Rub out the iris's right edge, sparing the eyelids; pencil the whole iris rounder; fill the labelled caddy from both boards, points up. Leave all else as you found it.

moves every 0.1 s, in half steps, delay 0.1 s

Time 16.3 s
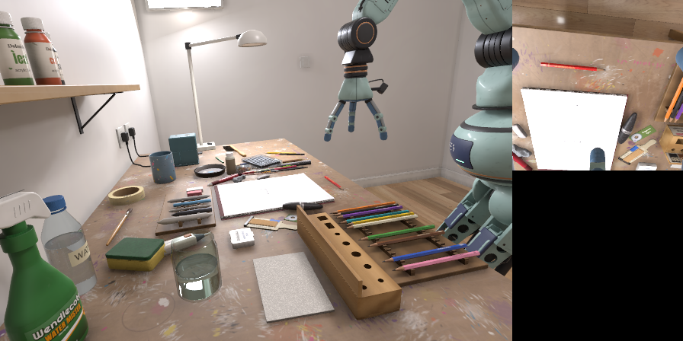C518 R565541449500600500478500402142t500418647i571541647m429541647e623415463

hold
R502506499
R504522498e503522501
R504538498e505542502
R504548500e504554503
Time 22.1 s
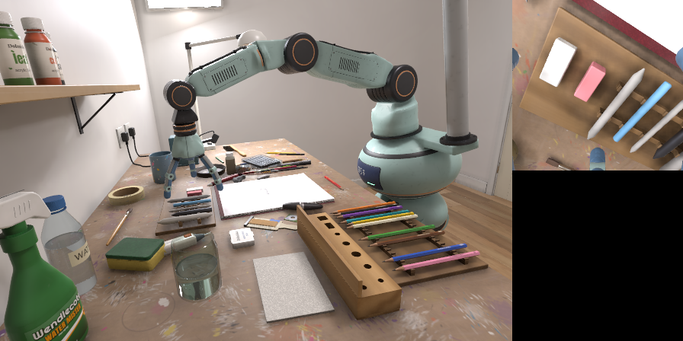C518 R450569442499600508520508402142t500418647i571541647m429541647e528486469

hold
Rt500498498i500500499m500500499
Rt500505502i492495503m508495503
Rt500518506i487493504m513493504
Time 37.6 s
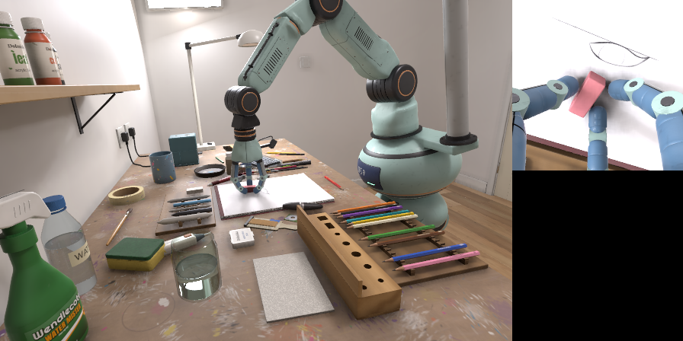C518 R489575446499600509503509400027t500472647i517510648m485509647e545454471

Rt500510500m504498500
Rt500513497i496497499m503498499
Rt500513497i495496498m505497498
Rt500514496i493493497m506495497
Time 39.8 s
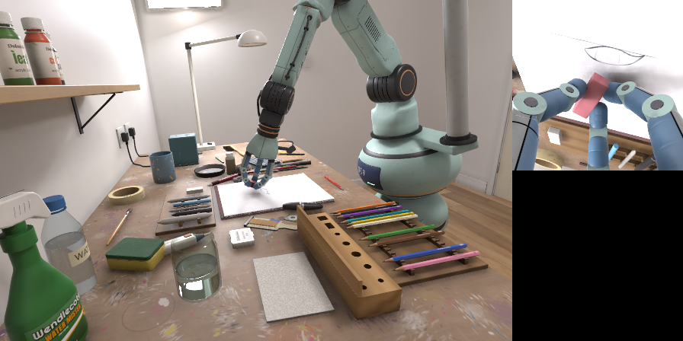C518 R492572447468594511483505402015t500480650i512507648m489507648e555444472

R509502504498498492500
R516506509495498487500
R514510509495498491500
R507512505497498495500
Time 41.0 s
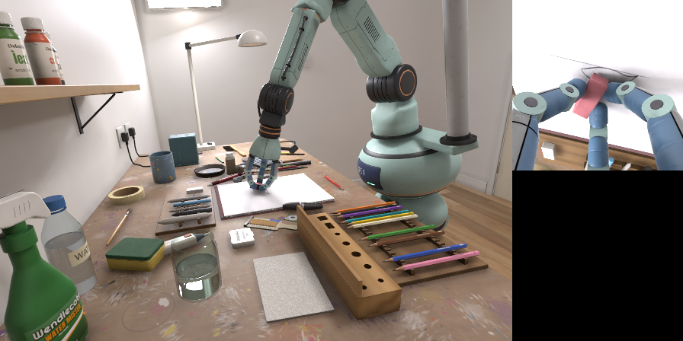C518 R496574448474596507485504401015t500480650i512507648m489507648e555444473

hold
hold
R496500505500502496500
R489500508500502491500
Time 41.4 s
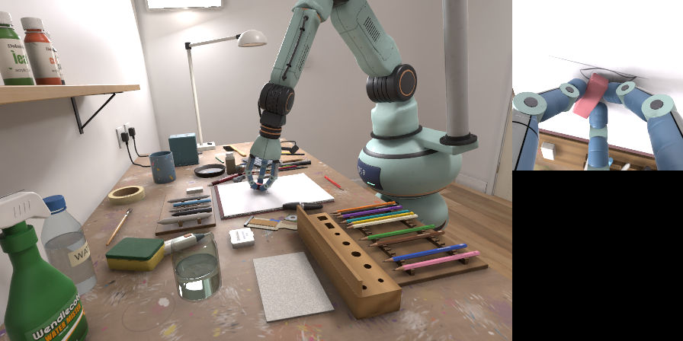C518 R496574448475596508485504401015t500480650i511507648m489507648e555444473

R486502503498500492500
R487500498
R500500500
R512500501
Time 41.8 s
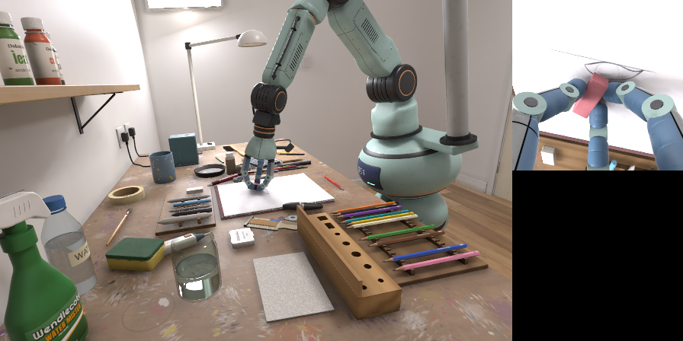C518 R494574448479598507485504401015t500480650i512507648m490507648e553446473

R515500499
R512502496
R499500498
R488500504
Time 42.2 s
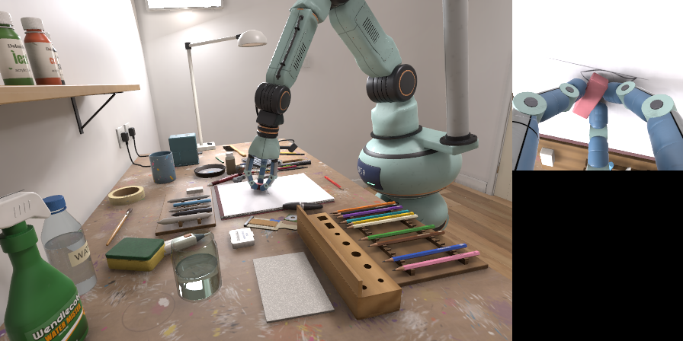C518 R497574448479598507485504401015t500480650i512507648m490507648e554445473

R486502503
R489500501
R493500499
hold
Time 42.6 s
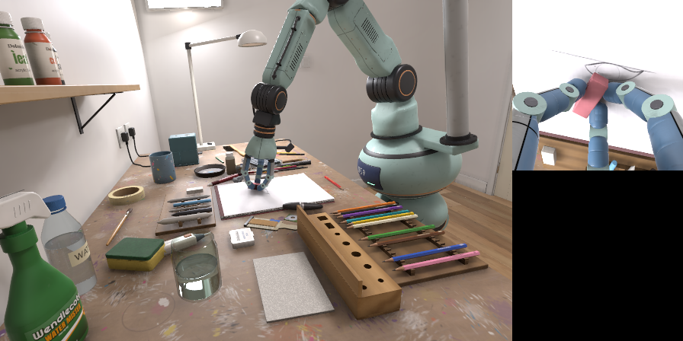C518 R494574449479598507485504401015t500480650i512507648m490507648e553446473

hold
hold
R507500501
R513500500
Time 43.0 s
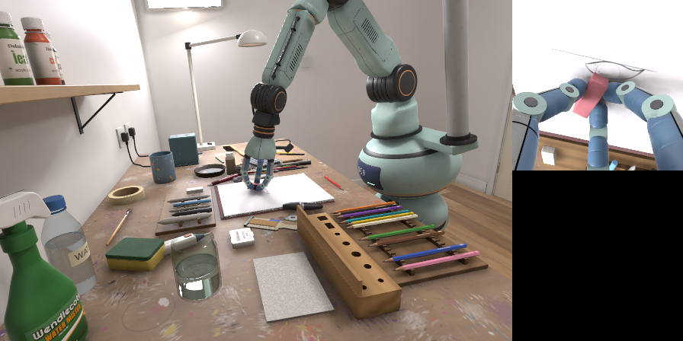C518 R494574449479598507485504401015t500480650i512507648m490507648e553446473

R518500495
R514500492
R500500500
R486500508
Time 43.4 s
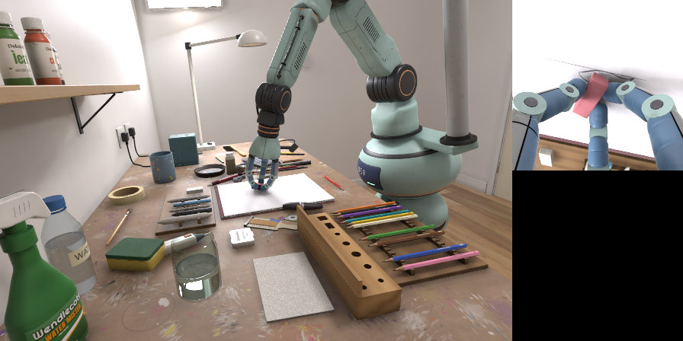C518 R497574448479598507485504401015t500480650i512507648m490507648e554445473

R481502503
R486502499
R500500500
R513500502
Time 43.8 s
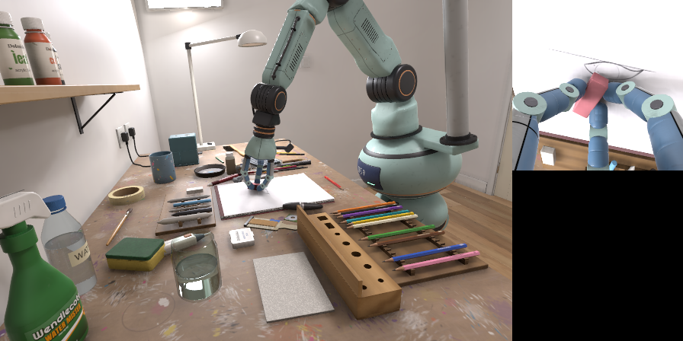C518 R494574448479598507485504401015t500480650i512507648m490507648e553446473

R517500498
R514500492
hold
hold
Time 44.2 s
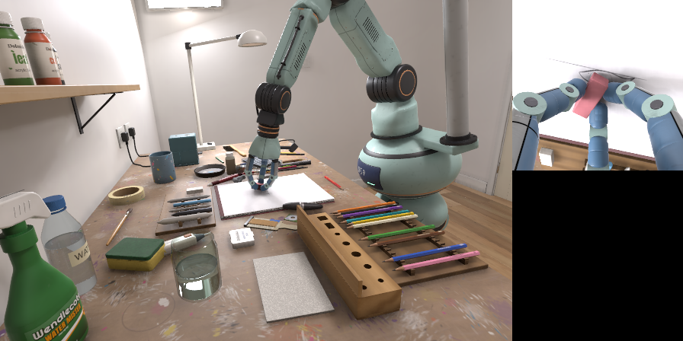C518 R497574448479598507485504401015t500480650i512507648m490507648e554445473

hold
R493502504
R486502508
R482500505
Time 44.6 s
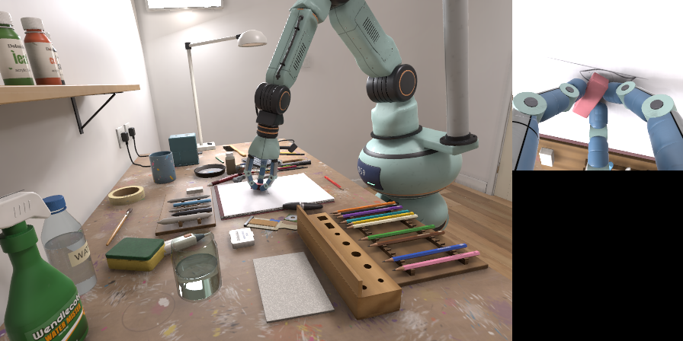C518 R496574448479598507485504401015t500480650i512507648m490507648e554445473

R484502500
R499502498
R514500501
R520500499
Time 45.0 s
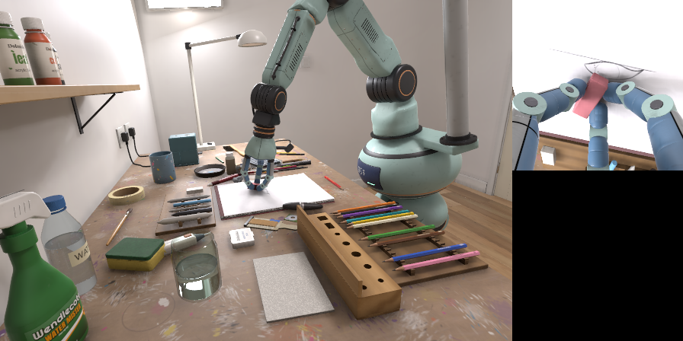C518 R494574448479598507485504401015t500480650i511507648m490507648e553446473

R517502493
R502502499
R487500505
R481500503
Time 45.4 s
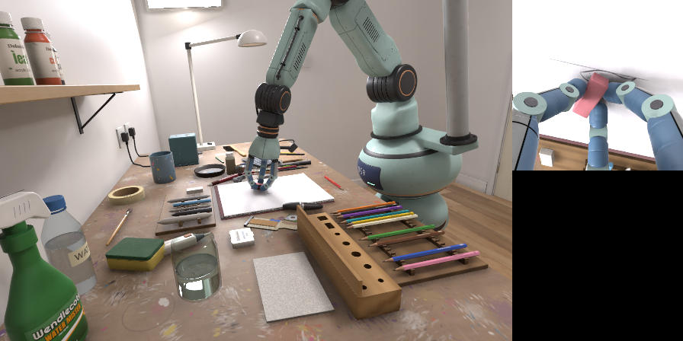C518 R496574448479598507485504401015t500480650i512507648m490507648e554445473

R484502500
hold
hold
hold
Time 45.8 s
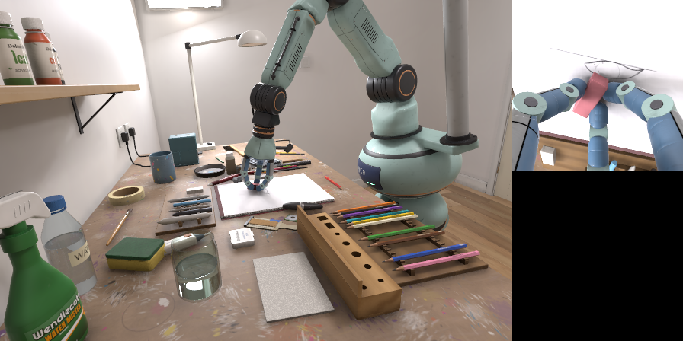C518 R494574448479598507485504401015t500480650i512507648m490507648e553446473

R507500501
R514500501
R519502497
R517502493
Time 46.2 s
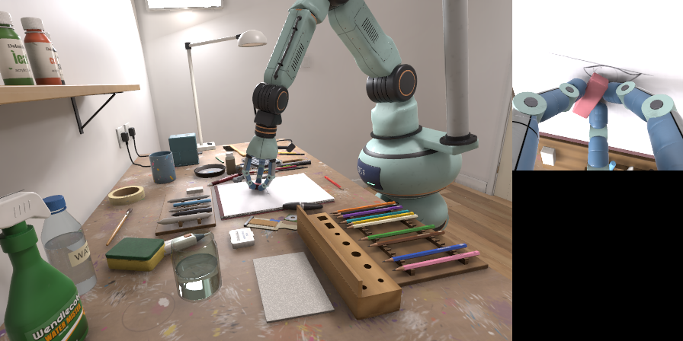C518 R496574448479598507485504401015t500480650i511507648m490507648e554445473

R502502499
R485502506
R480500504
R481500499
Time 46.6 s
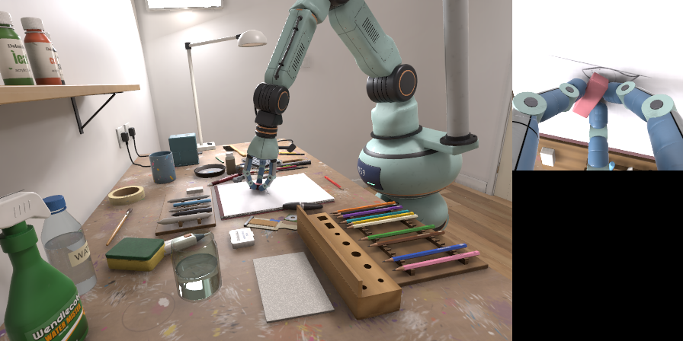C518 R495574449479598507485504401015t500480650i511507648m490507648e554445473

R497500499
R515500503
R521502498
R517502493
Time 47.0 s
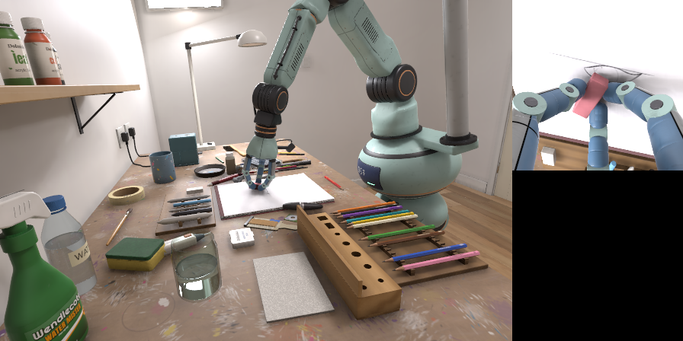C518 R496574449479598507485504401014t500480650i511507648m490507648e554445474

R502500499
R485500506
R479502502
R483502498
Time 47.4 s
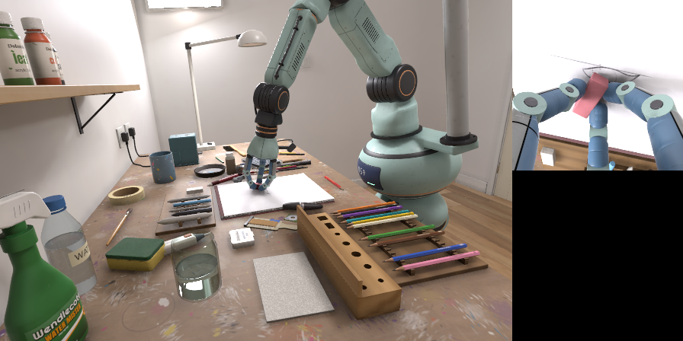C518 R495574449479598507485504401014t500480650i511507648m490507648e554445473

R499500498
R514500504
R519500501
R515502494
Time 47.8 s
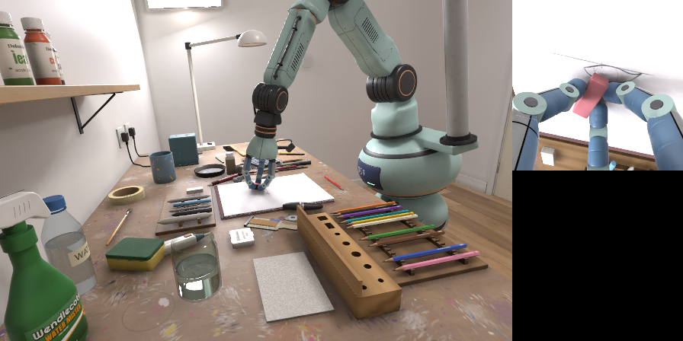C518 R495574449479598507485504401014t500480650i511507648m490507648e554445473

R508502494
R503500496
hold
hold
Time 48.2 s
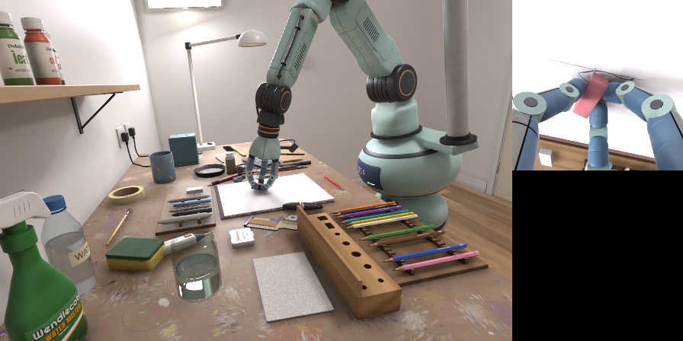C518 R497574448479598507485504401014t500480650i512507648m490507648e554445473

R491502505
R484502508
R481502503
R483502498
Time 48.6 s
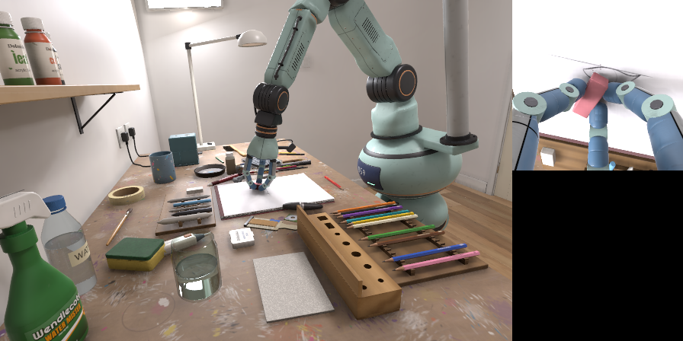C518 R495574449479598507485504401014t500480650i512507648m490507648e554445473

R497500499
R514500501
R521502498
R517502493
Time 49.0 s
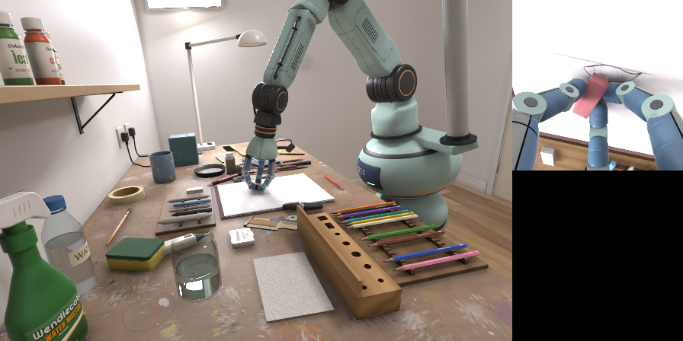C518 R495574448479598507485504401014t500480650i511507648m490507648e553445473

R502502499
R488502507
R480500504
R481500499
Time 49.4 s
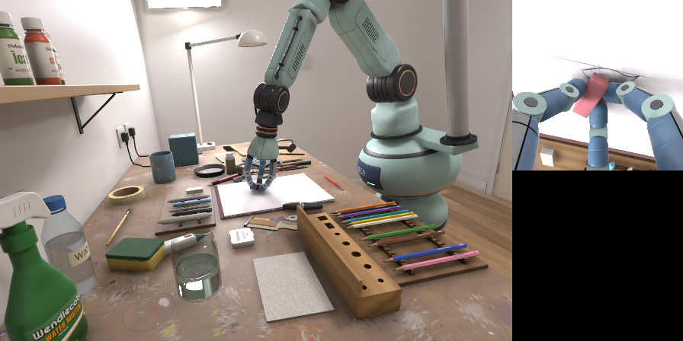C518 R495574449479598507485504401014t500480650i511507648m490507648e554445473

R497502499
R514500501
R521500498
R517502493
